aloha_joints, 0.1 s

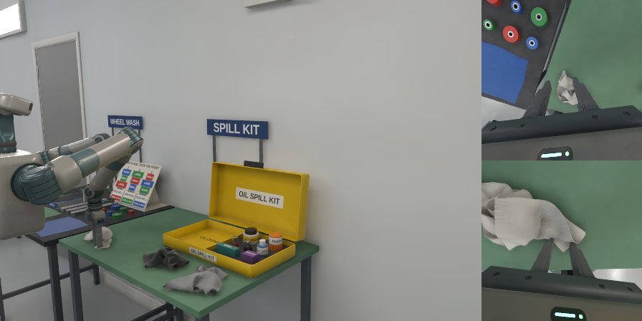R joints 108 -10 -130 109 -84 44 120, 429 97 17, 0 0 -100, -17 -99 0, 37. L joints 82 47 -67 105 89 -108 87, 591 287 223, 0 0 -100, 50 -86 0, 51. Torso joints 733. Base. Camera -453 -1617 697, 73 66 -16, 67 -74 -1
[1.438, 0.825, -1.169, 1.829, 1.556, -1.887, 1.512, 0.40, 1.883, -0.179, -2.273, 1.896, -1.465, 0.769, 2.088, 0.29, 0.733, 0.000, 0.000, 0.000]

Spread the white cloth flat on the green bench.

[1.438, 0.825, -1.169, 1.829, 1.556, -1.887, 1.512, 0.40, 1.885, -0.176, -2.266, 1.900, -1.465, 0.775, 2.090, 0.29, 0.733, 0.000, 0.000, 0.000]
